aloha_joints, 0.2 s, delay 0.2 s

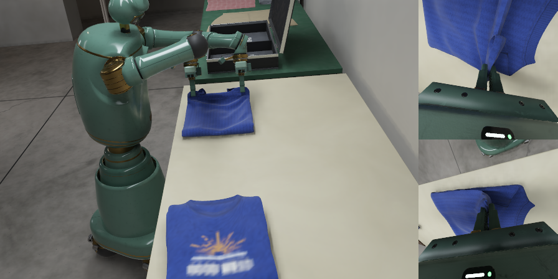R joints 117 -9 -105 99 143 -112 143, 361 36 78, -1 -35 -94, 4 94 -35, 5. L joints 90 21 -72 80 118 -97 -97, 579 23 79, -1 -39 -92, 4 92 -39, 6. Torso joints 217. Base. Camera 456 -1730 864, -2 86 -50, 100 -3 -9
[1.565, 0.363, -1.264, 1.403, 2.055, -1.694, -1.685, 0.06, 2.046, -0.155, -1.825, 1.730, 2.491, -1.947, 2.488, 0.05, 0.217, 0.000, 0.000, 0.000]

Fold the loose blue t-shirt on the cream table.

[1.454, 0.430, -1.206, 1.421, 2.013, -1.603, -1.815, 0.05, 1.982, -0.266, -1.882, 1.591, 2.496, -1.993, 2.481, 0.00, 0.218, 0.000, 0.000, 0.000]
